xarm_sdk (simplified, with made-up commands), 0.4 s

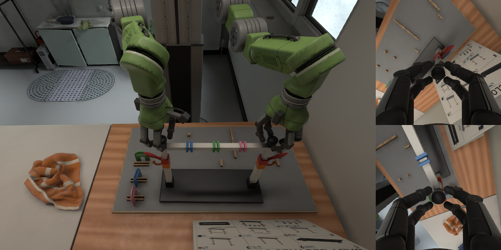R 648 -10 323, -1 0 -100, 93 -37 -1, 22, tips 18 -19 147, 18 19 147, -18 19 146, -18 -19 147. L 649 306 322, 0 -1 -100, 77 63 -1, 22, tips 18 19 147, 18 -19 147, -18 -19 147, -18 19 147. Base. Camera 999 80 786, -66 -2 -75, -2 100 -2
right.set_servo_cartesian([647.6, -10.5, 323.1, -179.5, -0.1, 68.1])
right.set_gripper_position(149)
right.move_thumb(18.3, -19.1, 146.6)
right.move_index(18.4, 18.9, 146.8)
right.move_middle(-18.4, 18.8, 146.3)
right.move_ring(-18.4, -19.5, 146.7)
left.set_servo_cartesian([649.2, 306.3, 322.2, -179.4, 0.4, 129.3])
left.set_gripper_position(148)
left.move_thumb(18.4, 18.8, 146.6)
left.move_index(18.4, -19.1, 146.7)
left.move_middle(-18.4, -19.3, 146.6)
left.move_ring(-18.4, 19.4, 146.9)
base.move(0.0, 0.0, 0.0)

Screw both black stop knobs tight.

right.set_servo_cartesian([646.5, -10.3, 323.4, -179.8, 0.0, 89.5])
right.set_gripper_position(142)
right.move_thumb(18.4, -19.1, 146.3)
right.move_index(18.4, 18.3, 146.7)
right.move_middle(-18.4, 18.4, 146.2)
right.move_ring(-18.4, -19.1, 146.5)
left.set_servo_cartesian([648.2, 305.8, 322.4, -179.5, 0.1, 178.6])
left.set_gripper_position(144)
left.move_thumb(18.5, 18.5, 146.5)
left.move_index(18.4, -18.7, 146.7)
left.move_middle(-18.4, -19.2, 146.7)
left.move_ring(-18.4, 18.7, 146.9)
base.move(0.1, 0.0, 0.0)
